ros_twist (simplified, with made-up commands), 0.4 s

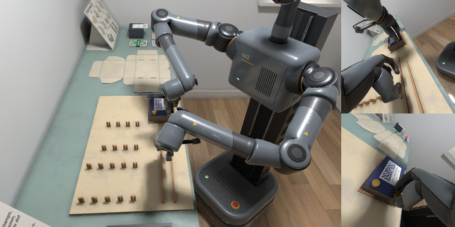R 375 -236 74, -1 0 -100, -66 -75 0, 25, tips 17 26 124, 25 67 125, 6 67 124, -13 40 66. L 538 -36 78, -2 0 -100, 36 93 -1, 12, tips 17 -26 107, 26 -67 109, 6 -44 74, -13 -40 67. Base. Camera 924 459 814, -48 -59 -65, -80 60 3

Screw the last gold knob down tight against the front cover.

right_twist: {linear: {x: -0.002, y: 0.002, z: 0.000}, angular: {x: -0.01, y: 0.01, z: 0.65}}
right_gripper: {position: 0.016}
right_thumb: {thumb_x: 0.000, thumb_y: 0.008, thumb_z: 0.000}
right_index: {index_x: -0.002, index_y: -0.015, index_z: 0.000}
right_middle: {middle_x: 0.000, middle_y: -0.007, middle_z: 0.002}
right_ring: {ring_x: 0.000, ring_y: 0.000, ring_z: 0.000}
left_twist: {linear: {x: 0.000, y: 0.000, z: 0.000}, angular: {x: 0.00, y: 0.00, z: 0.00}}
left_gripper: {position: 0.012}
left_thumb: {thumb_x: 0.000, thumb_y: 0.000, thumb_z: 0.000}
left_index: {index_x: 0.000, index_y: 0.000, index_z: 0.000}
left_middle: {middle_x: 0.000, middle_y: 0.000, middle_z: 0.000}
left_ring: {ring_x: 0.000, ring_y: 0.000, ring_z: 0.000}
cmd_vel: {linear: {x: 0.000, y: 0.000}, angular: {z: 0.000}}
